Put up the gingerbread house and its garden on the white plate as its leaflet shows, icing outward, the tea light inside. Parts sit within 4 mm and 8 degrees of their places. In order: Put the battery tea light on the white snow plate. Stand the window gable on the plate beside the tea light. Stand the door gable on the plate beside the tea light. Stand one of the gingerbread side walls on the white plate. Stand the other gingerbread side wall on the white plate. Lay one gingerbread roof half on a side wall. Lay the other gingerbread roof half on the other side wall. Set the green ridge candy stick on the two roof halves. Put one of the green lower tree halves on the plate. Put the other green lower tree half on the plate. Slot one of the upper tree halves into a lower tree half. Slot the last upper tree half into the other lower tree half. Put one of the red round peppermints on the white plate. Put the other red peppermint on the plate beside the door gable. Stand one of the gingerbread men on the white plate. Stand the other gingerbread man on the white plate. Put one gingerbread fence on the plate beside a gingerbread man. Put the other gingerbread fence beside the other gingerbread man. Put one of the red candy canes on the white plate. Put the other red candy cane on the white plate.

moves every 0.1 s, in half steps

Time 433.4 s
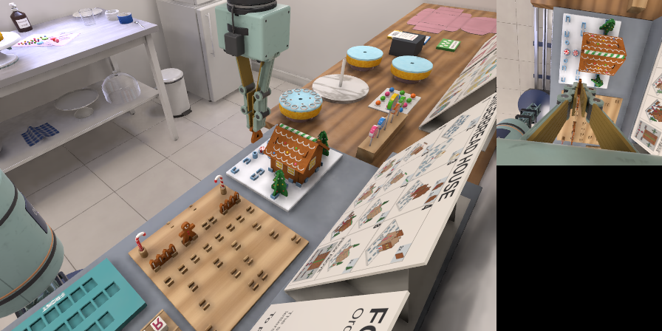C543 R500597399499600498574500432007e404443384

R581488598504498498500
R581496598
R583506597
R579520594503498496500
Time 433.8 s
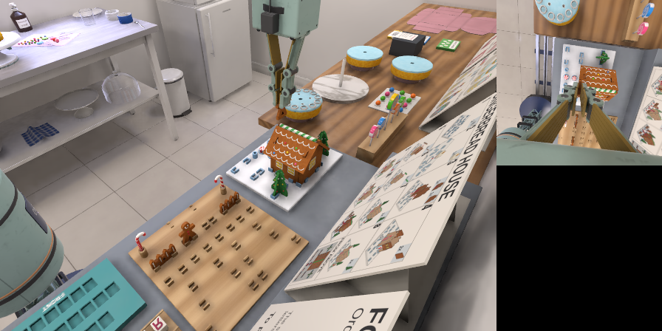C543 R516596419498600499574501433007e416453395

R569540584
R555560564
R532576537
R515586517
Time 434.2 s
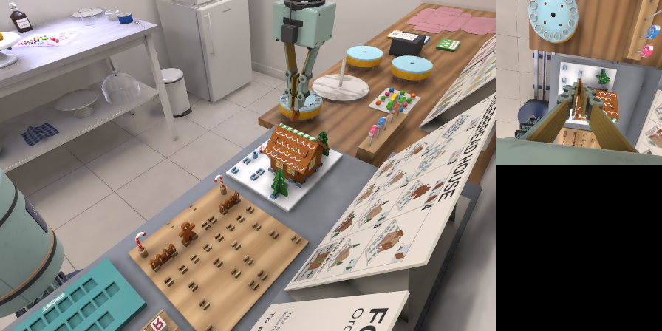C543 R526609431498600498574501433007e427466404

R504592504
R501592502
R500572500
R500544500
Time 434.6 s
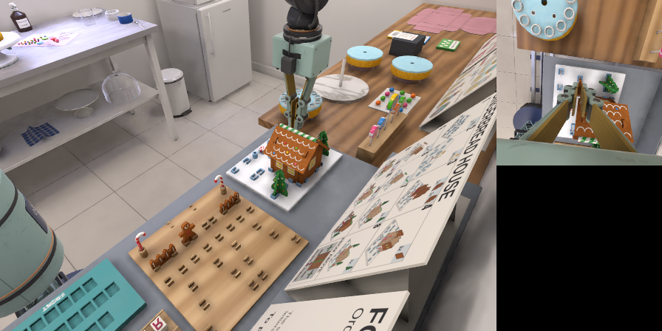C543 R526626431499600499575500433007e433474405

R500518500
hold
hold
hold
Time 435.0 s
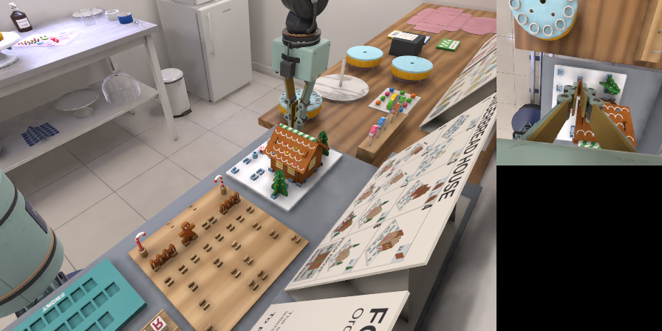C543 R526627431500600500575500433007e434474405

hold
R500506500
R500510500
R500512500
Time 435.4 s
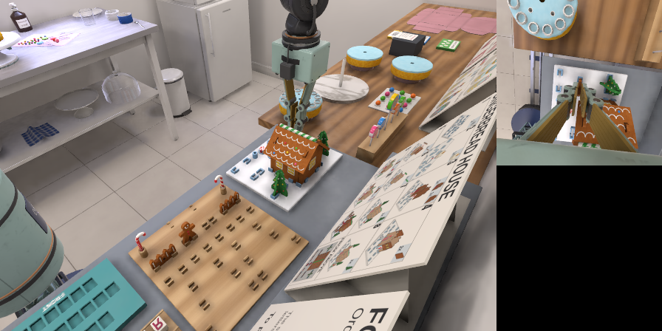C543 R526628431500600500575500433007e434475405

R500510500
R500510500
R500512500
hold
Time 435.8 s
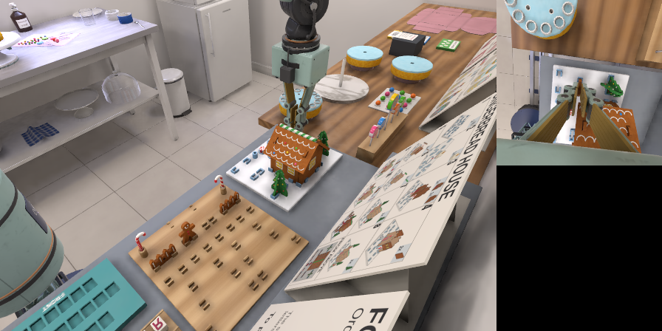C543 R526630431500600500575500433007e435476406

hold
hold
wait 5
R500500500500500500511
hold
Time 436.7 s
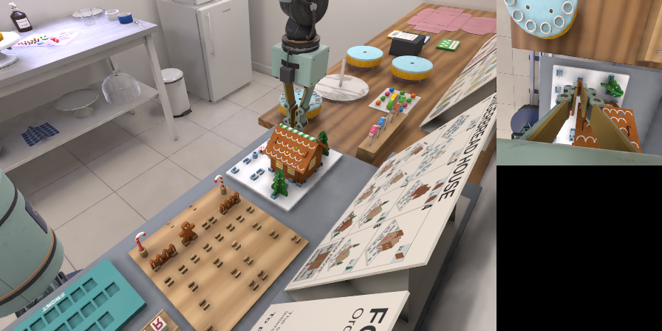C543 R526630431500600500575500433008e435476406

hold
hold
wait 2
R500488500
R500470500
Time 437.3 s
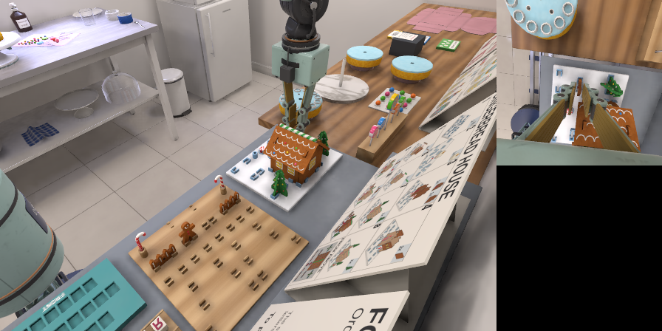C543 R526629431500600500575500433018e435475406

R500444500
R499424498
R489416488
R477420471
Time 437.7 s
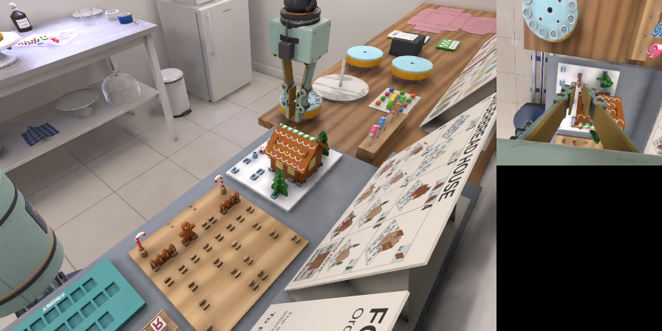C543 R525613430501600500575500433018e429468404

R455434447
R438446426
R424462413
R422476407
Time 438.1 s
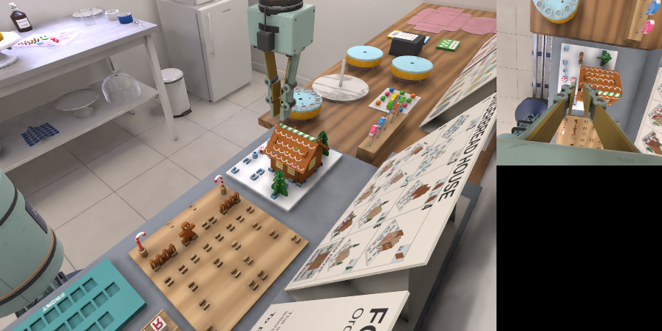C543 R511603414501600501575499433018e416454394

R421486406
R421494406497502504500
R418500405
R418504405
